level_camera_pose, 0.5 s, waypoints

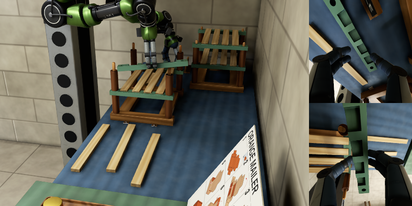R -9 413 1231, 9 99 -12, -4 -12 -99, 28, tips 0 -23 144, 12 22 146, -12 22 146. L 92 609 1837, 1 100 0, 63 0 -77, 43, tips 0 31 145, 12 -30 146, -12 -30 146. Base. Camera 688, 0 43 91, 100 0 0
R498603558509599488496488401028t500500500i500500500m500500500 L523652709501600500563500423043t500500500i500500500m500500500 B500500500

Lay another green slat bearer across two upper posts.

R486602571499600497480497402013t500518494i500483494m500483494 L523655712500600500596500471043i500501500m500499500
